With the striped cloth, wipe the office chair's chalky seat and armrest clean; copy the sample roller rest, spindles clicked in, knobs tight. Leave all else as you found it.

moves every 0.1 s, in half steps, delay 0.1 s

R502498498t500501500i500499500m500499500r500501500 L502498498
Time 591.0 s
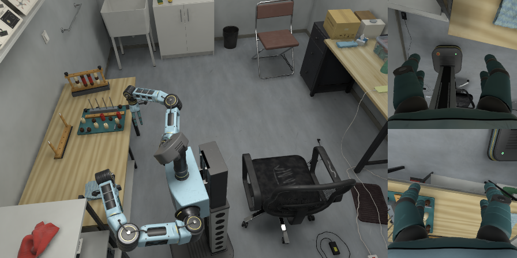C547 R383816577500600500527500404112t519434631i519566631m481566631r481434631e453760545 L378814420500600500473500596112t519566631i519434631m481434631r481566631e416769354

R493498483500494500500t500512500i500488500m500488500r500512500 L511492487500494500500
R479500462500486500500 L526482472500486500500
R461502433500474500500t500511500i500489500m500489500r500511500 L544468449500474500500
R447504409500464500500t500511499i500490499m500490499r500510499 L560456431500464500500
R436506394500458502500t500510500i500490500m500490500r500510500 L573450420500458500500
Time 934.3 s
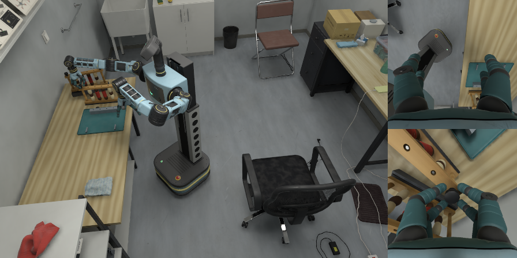C547 R254818677500600500456500410019t518482631i519518631m481517631r481482631e330777679 L382779550500600500400500492112t519566631i519434631m481434631r481566631e439740501

R504498500500372500500i500499500
R504498500500370500500t500501500
R504498498502370500500
R504498500502370500500
R504498498500372500500
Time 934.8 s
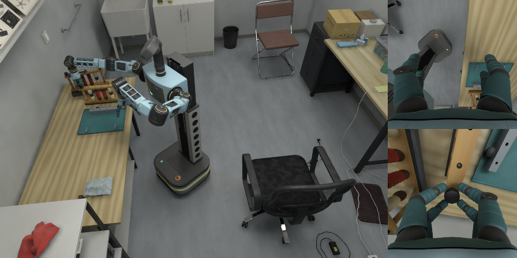C547 R254818677500600500551500414017t518483631i519517631m481517631r481483631e330776680 L382779550500600500400500492112t519566631i519434631m481434631r481566631e439740501

R504498500500372500500
R504498500500370500500
R504498500500370500500
R504498498500370500500
R504498498500372502500
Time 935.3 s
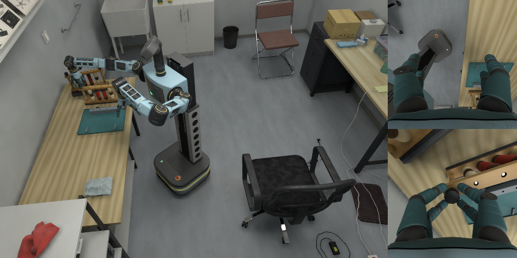C547 R254818677500600500600500495017t518483631i519517631m481517631r481484631e330775680 L382779550500600500400500492112t519566631i519434631m481434631r481566631e439740501

R504498500500372502500
R504498500500370500500
R504496500502370500500
R504496500502370500500
R504498500500372502500
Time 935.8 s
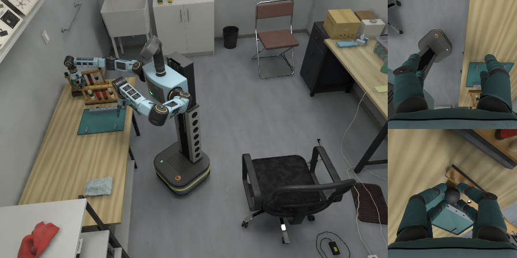C547 R254818677500600500559500581017t518483631i519517631m481517631r481484631e330774681 L382779550500600500400500492112t519566631i519434631m481434631r481566631e439740501

R504498500500372500500
R504498500500370500500
R504498498500370500500
R504498498500370500500
R504498498500370500500
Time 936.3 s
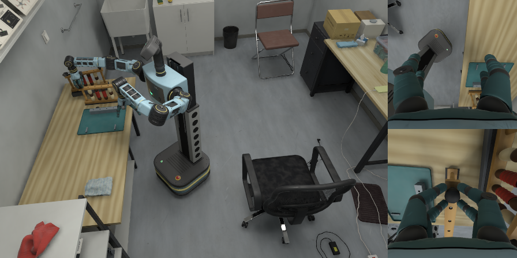C547 R254818677500600500465500594017t518483631i519517631m481517631r481484631e331773681 L382779550500600500400500492112t519566631i519434631m481434631r481566631e439740501

R504498500500372500500
R504496500500372500500
R504498500500378500500
R504498500500414500500
R504498500500456500500
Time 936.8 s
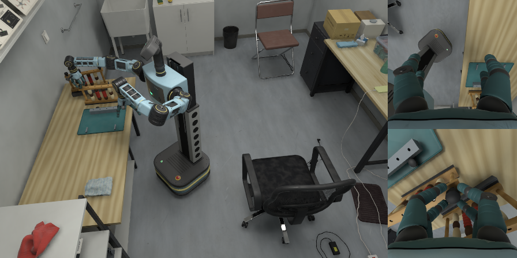C547 R254818677500600500403500525017t518483631i519517631m481517631r481484631e331773681 L382779550500600500400500492112t519566631i519434631m481434631r481566631e439740501

hold
hold
hold
R504498498500504500500t500505500i500495500m500496500r500504500
R504498500500506500500
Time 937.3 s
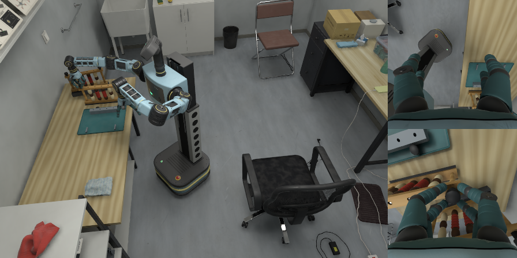C547 R254818677500600500401500514016t518484631i519516631m481516631r481484631e331773681 L382779550500600500400500492112t519566631i519434631m481434631r481566631e439740501

R504498500500512500500t500505500i500495500m500496500r500504500
R504498500500518500500t500505500i500495500m500495500r500504500
R504498498500534500500t500505500i500499500m500495500r500504500
R504498498500554500500t500501500i500501500m500501500r500504500
R504498500500582502500t500503498i500496498m500496498r500503499
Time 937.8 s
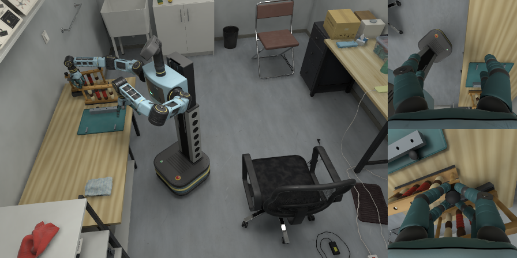C547 R254818677500600500406500534005t518490632i519512631m481513632r481489631e330773681 L382779550500600500400500492112t519566631i519434631m481434631r481566631e439740501

R504498500500606502500t500506497i500489496m500490496r500508497
R504498500500620502500t500510495i500484493m500484493r500513493
R504496500500626500500t500511496i500483493m500483493r500514493
R504496500500628500500
R504496498500628500500e499508490
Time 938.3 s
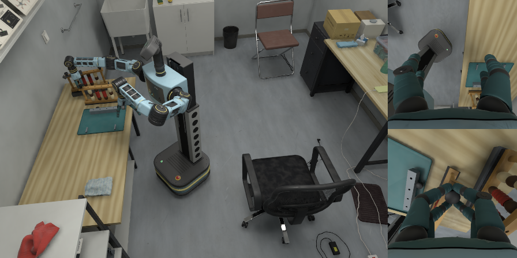C547 R254819677500600500466500594000t519494630i519508630m481509630r481492630e331773681 L382779550500600500400500492112t519566631i519434631m481434631r481566631e439740501

R506496498500626502500i500486493
R506496498500626502500
R506496498500628500500
R506496498500628500500
R506496498500628500500
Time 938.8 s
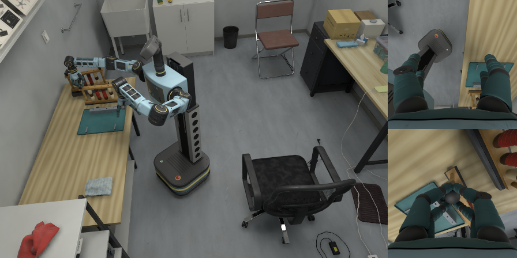C547 R254819677500600500559500581000t519494630i519508630m481509630r481492630e330774681 L382779550500600500400500492112t519566631i519434631m481434631r481566631e439740501

R506496498500628500500
R506496498500628502500
R504496498500628502500
R504496498498626502500
R504496498498626500500
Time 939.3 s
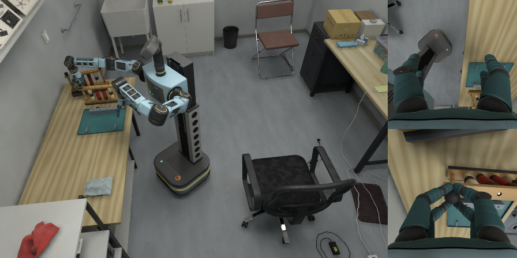C547 R254819677499600500600501497000t519494630i519508630m481509630r481492630e331775681 L382779550500600500400500492112t519566631i519434631m481434631r481566631e439740501

R504496498500628500500
R504496498500628500500
R504496498500628500500e497508490
R504496498498628500500
R504496498498628500500
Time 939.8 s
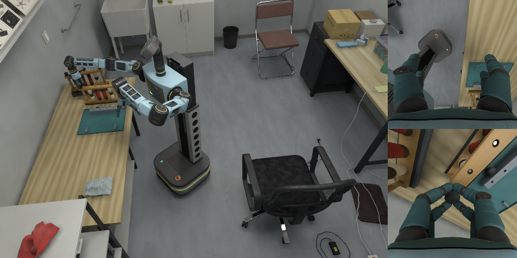C547 R254819677500600500553500415000t519494630i519507630m481509630r481491630e330776680 L382779550500600500400500492112t519566631i519434631m481434631r481566631e439740501

R504496498500628502500
R504496498500628500500
R504494498500626500500
R504494500500626500500
R504494500500628502500
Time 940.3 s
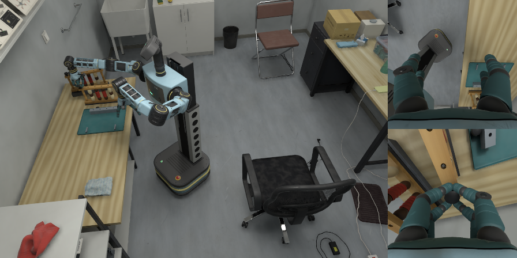C547 R254819677500600500460500408000t520494630i519507630m481508630r481491630e330777679 L382779550500600500400500492112t519566631i519434631m481434631r481566631e439740501

R506496498500628502500
R506494498500620502500
R506494500500584500500
hold
R506494498500514500500
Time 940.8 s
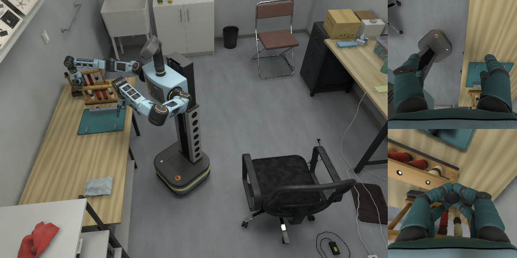C547 R254819677500600500408500460000t520494630i519507630m481509630r481491630e330777679 L382779550500600500400500492112t519566631i519434631m481434631r481566631e439740501

Rt499504498i500491496m500491496r500509496
hold
hold
R506496498500498502500t499501498i500495497m500495497r500505497
R506496500500492502500t499495500i500503499m500502499r500498499
R506494500500476500500t499490501i500508501m500507501r500493501
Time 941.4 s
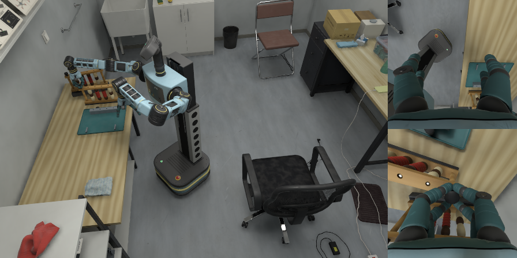C547 R254819677500600500408500461000t519493630i519508630m481509630r481490630e330778679 L382779550500600500400500492112t519566631i519434631m481434631r481566631e439740501

R506494500500456500500t499490502i500509501m500507501r500493501
R504496498500424500500t499492501i500508501m500507501r500493501
R504500498500396500500t500497500i500504500r500497500
R504500500500378500500i500501500m500501500r500499500e497504494
R504498500500372500500t500501500
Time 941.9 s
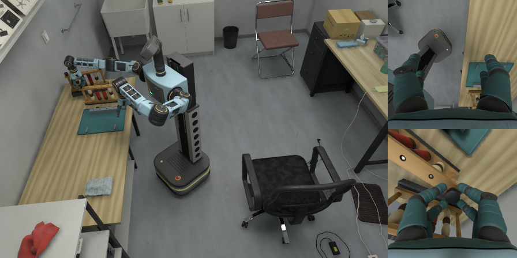C547 R254818677500600500439500421019t518482631i519517631m481517631r481483631e330777679 L382779550500600500400500492112t519566631i519434631m481434631r481566631e439740502

R504498498500370500500i500499500
R504498500502370500500
R504498500502370500500
R504498500500372500500
R504498498500372500500
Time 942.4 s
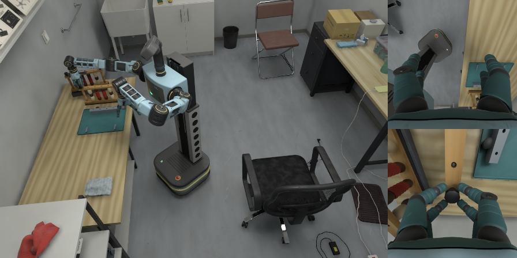C547 R254818677500600500533500406017t518483631i519517631m481517631r481483631e330776679 L382779550500600500400500492112t519566631i519434631m481434631r481566631e439740501

R504498500500372500500
R504498500500370502500
R504496500500370502500
R504496500500370502500
R504498498502370500500
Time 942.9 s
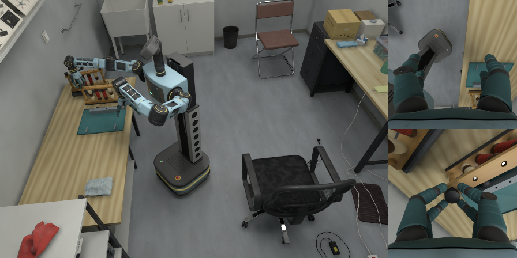C547 R254818677500600500597500475017t518483631i519516631m481517631r481483631e330775680 L382779550500600500400500492112t519566631i519434631m481434631r481566631e439740501

R504498498502370500500
R504498498502370500500
R504498500500372500500
R504498500500372500500
R504498500500372500500
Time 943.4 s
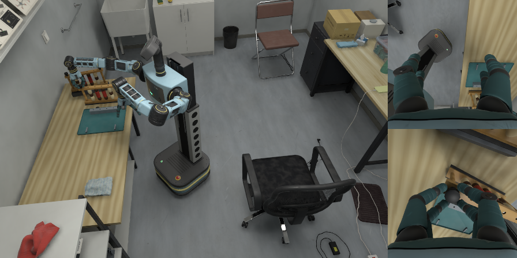C547 R254818676500600500574500568017t518483631i519516631m481517631r481483631e330774680 L382779550500600500400500492112t519566631i519434631m481434631r481566631e439740501

R504498500500370500500
R504496500500370500500
R504496500500370500500
R504498500500370500500
R504498500500370500500
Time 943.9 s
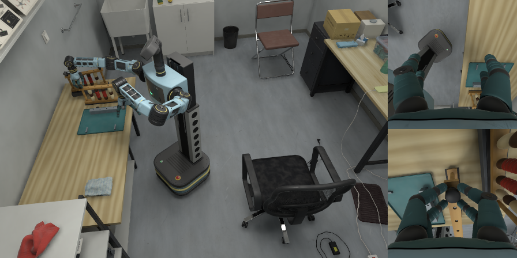C547 R254818677500600500484500599017t518483631i519516631m481517631r481483631e330774681 L382779550500600500400500492112t519566631i519434631m481434631r481566631e439740501

R504498500500370500500
R504498498500372500500
R504498498500372500500
R504498498500378500500
R504498500500414500500
